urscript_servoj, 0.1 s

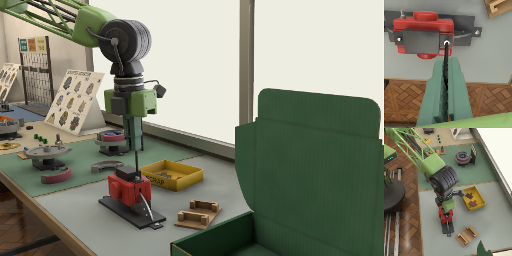R joints 6 46 66 1 67 108, 1028 -98 157, 1 2 -100, 91 -42 0, 4. Torso joints 538. Base. Camera 1285 -922 395, -15 97 -21, 99 15 -2
servoj([0.1066, 0.7971, 1.1578, 0.0233, 1.1744, 1.8847])
rq_move(244)
set_torso([0.538])
set_base([0.000, 0.000, 0.0000])

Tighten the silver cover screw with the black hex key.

servoj([0.1082, 0.8043, 1.1433, 0.0262, 1.1899, 1.5276])
rq_move(255)
set_base([0.000, 0.000, -0.0003])
